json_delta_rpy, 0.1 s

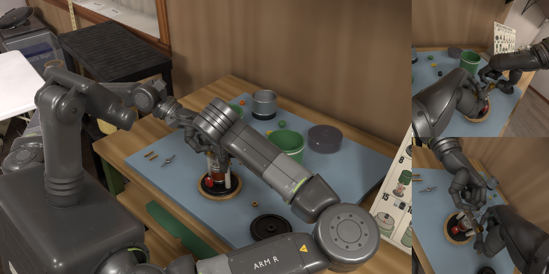R 437 -33 108, 0 0 -100, 88 48 0, 9, tips 16 31 106, 20 65 109, 6 45 70, -10 41 62, -22 41 56. L 433 21 114, -34 -75 -58, -91 42 -1, 0, tips 20 -41 104, 19 -53 105, 7 -43 69, -10 -41 61, -22 -40 56. Base. Camera -84 -587 745, 52 62 -59, 74 -67 -6

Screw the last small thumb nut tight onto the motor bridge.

{"right": {"grip": 0.05, "thumb": {"thumb_x": -2.5, "thumb_y": 1.8, "thumb_z": -0.7}, "index": {"index_x": 2.1, "index_y": -1.9, "index_z": 0.2}}}
